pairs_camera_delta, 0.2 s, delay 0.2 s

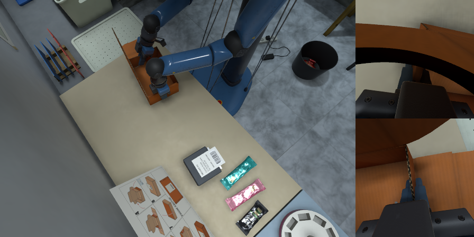R -196 -300 998, -37 50 78, -48 -82 31, 7. L -71 -114 914, 5 33 94, -47 -82 31, 13. Base. Camera 1617, -5 -33 -94

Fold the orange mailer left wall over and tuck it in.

R: position x=+1 y=+3 z=+11 rotation rx=+0.0 ry=-0.2 rz=-0.5 grip=+1 | L: position x=-4 y=+5 z=+5 rotation rx=-8.3 ry=-12.7 rz=+4.3 grip=-3 | base forward=+0 left=+0 turn_left=+0.0
